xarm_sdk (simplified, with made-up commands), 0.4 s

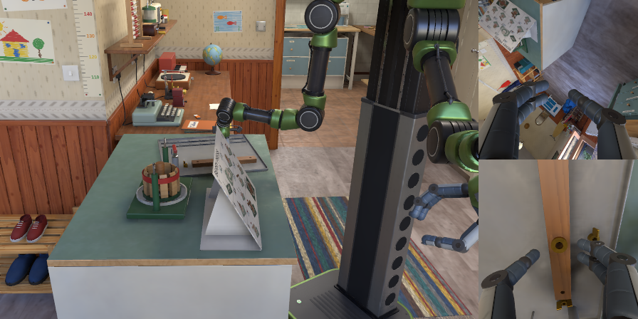R 312 -539 49, 1 2 -100, 29 96 3, 57, tips 0 -38 146, 12 37 146, -12 37 147. L 574 635 395, 38 -66 -64, 30 75 -59, 30, tips 0 24 145, 12 -23 147, -12 -23 147. Base. Camera 1191 1014 790, -49 -78 -39, -85 52 2
right.set_servo_cartesian([311.5, -539.4, 48.8, 178.5, 0.3, 163.0])
right.set_gripper_position(386)
right.move_thumb(0.0, -37.6, 145.8)
right.move_index(11.5, 36.8, 146.5)
right.move_middle(-11.5, 36.6, 146.8)
left.set_servo_cartesian([574.3, 635.4, 394.7, -137.4, 29.2, -178.0])
left.set_gripper_position(200)
left.move_thumb(0.0, 24.1, 145.0)
left.move_index(11.5, -22.6, 146.5)
left.move_middle(-11.5, -22.8, 146.5)
base.move(0.0, 0.0, 0.0)

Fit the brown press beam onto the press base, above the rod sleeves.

right.set_servo_cartesian([307.7, -535.8, 33.1, 178.9, -0.1, 162.2])
right.set_gripper_position(274)
right.move_thumb(0.0, -28.4, 145.8)
right.move_index(11.5, 28.3, 146.5)
right.move_middle(-11.5, 27.6, 146.9)
left.set_servo_cartesian([574.2, 635.5, 394.6, -137.3, 29.1, -178.0])
left.set_gripper_position(201)
left.move_thumb(0.0, 24.2, 145.0)
left.move_index(11.5, -23.1, 146.4)
left.move_middle(-11.5, -22.5, 146.4)
base.move(0.1, 0.2, 0.0)
